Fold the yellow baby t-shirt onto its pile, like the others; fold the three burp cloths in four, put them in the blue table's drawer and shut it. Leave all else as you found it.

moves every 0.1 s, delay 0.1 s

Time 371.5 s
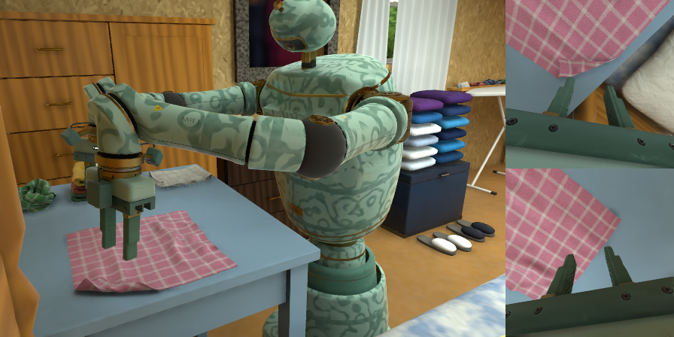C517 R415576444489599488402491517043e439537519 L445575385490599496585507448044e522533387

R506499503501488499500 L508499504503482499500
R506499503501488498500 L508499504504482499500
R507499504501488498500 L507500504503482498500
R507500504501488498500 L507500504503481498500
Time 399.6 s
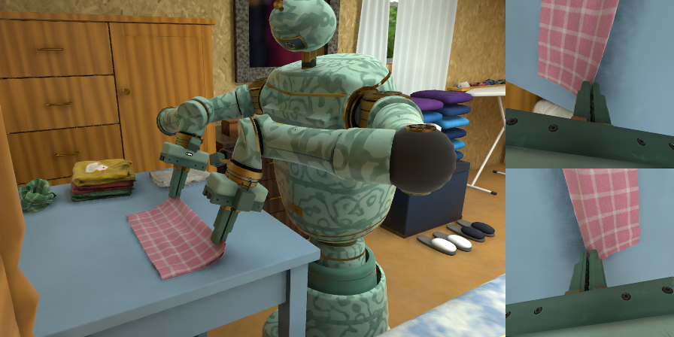C517 R448588473473593474420463453002e433552551 L482588416464593489581537546002e555535373

R511509507 L511509507
R508506505 L509506505
R505503503
L502501501
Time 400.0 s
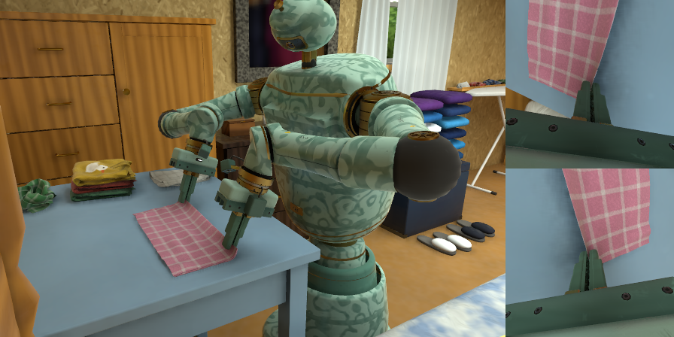C517 R453592476472592474420463453002e434555553 L487592419464593489581537546002e557537373

hold
hold
hold
L500499500499500501500
hold
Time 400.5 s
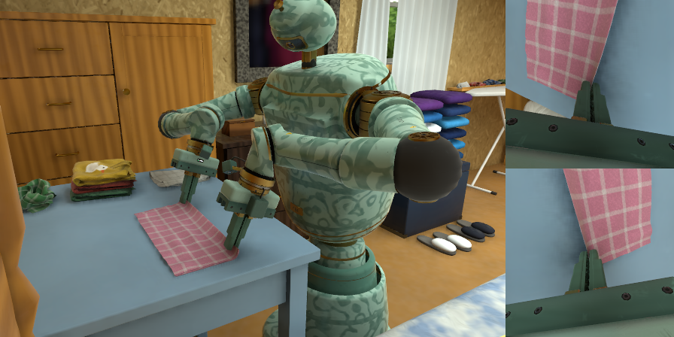C517 R453593476472592474420463453002e434555553 L487593419464593489581537546002e557537373

hold
hold
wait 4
R501494500500500500521 L501493501500500499521
R502487500501500499528 L501486502501500498528
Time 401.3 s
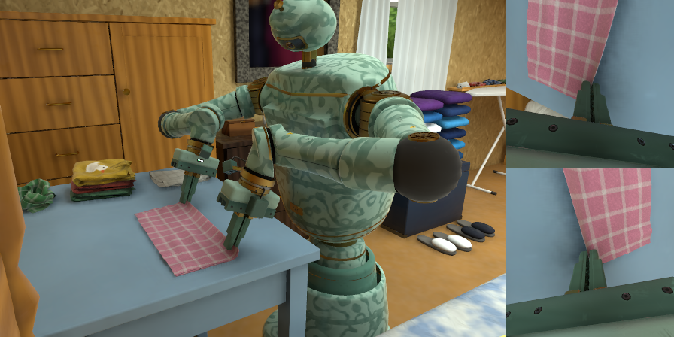C517 R453593476472593474420463453002e434554552 L487593419463592489580538546002e556536373

R502478500502501497500 L500478502502500497500
R501474499503502494503e495479493 L498474501502501495503
R502476497502507493500 L492476501501507493500
R505483496500514493503 L485483500500514493503
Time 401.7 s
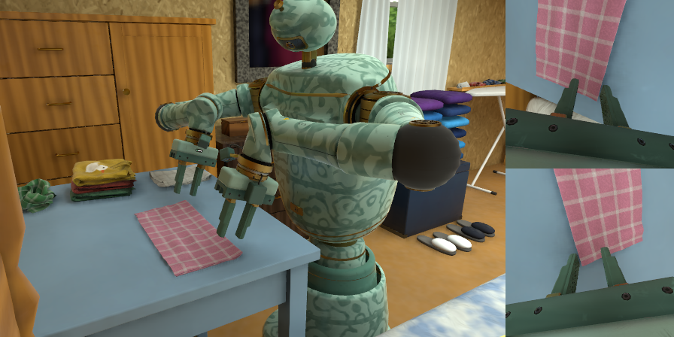C517 R454584476477595477417469454034e432546549 L486583419468594491583532546033e554530373

R509487495499518493500 L478487499499518493500
R513489494499519493503 L472488498499518493503
R514490493499519494500 L467489498499518493500
R515491491499518493503 L465491498499519494504
